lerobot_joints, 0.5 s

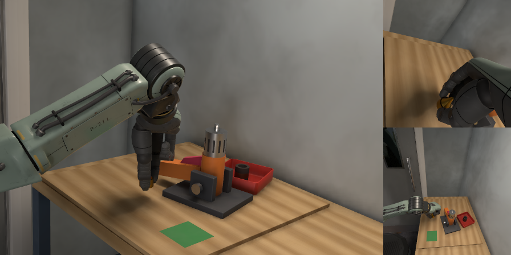R joints 11 14 103 30 -94 -47, 605 11 74, 0 0 -100, 72 70 0, 18, tips 20 37 148, 31 74 150, 8 74 149, -13 49 72. Torso joints 729. Camera 24 -684 450, 68 68 -29, 72 -69 8
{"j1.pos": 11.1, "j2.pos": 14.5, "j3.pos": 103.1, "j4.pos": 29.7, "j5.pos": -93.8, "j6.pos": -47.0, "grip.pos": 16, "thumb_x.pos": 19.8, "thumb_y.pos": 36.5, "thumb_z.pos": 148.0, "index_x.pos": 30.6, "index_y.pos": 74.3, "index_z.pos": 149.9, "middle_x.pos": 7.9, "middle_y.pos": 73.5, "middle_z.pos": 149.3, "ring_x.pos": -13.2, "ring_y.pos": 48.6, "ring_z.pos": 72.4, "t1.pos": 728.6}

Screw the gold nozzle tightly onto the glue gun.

{"j1.pos": 12.1, "j2.pos": 27.0, "j3.pos": 104.7, "j4.pos": 35.2, "j5.pos": -110.0, "j6.pos": -45.7, "grip.pos": 2, "thumb_x.pos": 20.8, "thumb_y.pos": 51.0, "thumb_z.pos": 144.0, "index_x.pos": 29.6, "index_y.pos": 65.7, "index_z.pos": 146.9, "middle_x.pos": 8.0, "middle_y.pos": 66.3, "middle_z.pos": 146.5, "ring_x.pos": -13.3, "ring_y.pos": 51.1, "ring_z.pos": 67.5, "t1.pos": 728.6}
